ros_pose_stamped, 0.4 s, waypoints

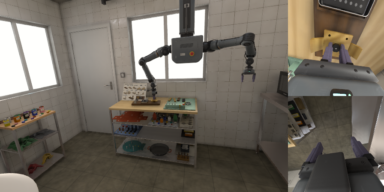R 100 -640 338, 0 0 -100, 0 -100 0, 94. L 177 460 74, 0 0 -100, 98 17 0, 25. Base. Camera -1780 -101 655, 91 33 -25, 33 -94 -7
right_pose: {position: {x: 0.0999, y: -0.6396, z: 0.3377}, orientation: {x: 1.000, y: 0.001, z: 0.001, w: 0.001}}
right_gripper: {position: 0.0940}
left_pose: {position: {x: 0.1775, y: 0.4600, z: 0.0740}, orientation: {x: -0.642, y: -0.766, z: -0.003, w: 0.000}}
left_gripper: {position: 0.0248}
base: {forward: 0.0000, left: 0.0000, turn_left: 0.000}

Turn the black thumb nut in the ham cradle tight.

right_pose: {position: {x: 0.0998, y: -0.6394, z: 0.3376}, orientation: {x: 1.000, y: 0.001, z: 0.000, w: 0.001}}
left_pose: {position: {x: 0.1783, y: 0.4605, z: 0.0740}, orientation: {x: -0.911, y: -0.413, z: -0.001, w: 0.004}}
left_gripper: {position: 0.0150}
base: {forward: 0.0000, left: 0.0002, turn_left: 0.000}
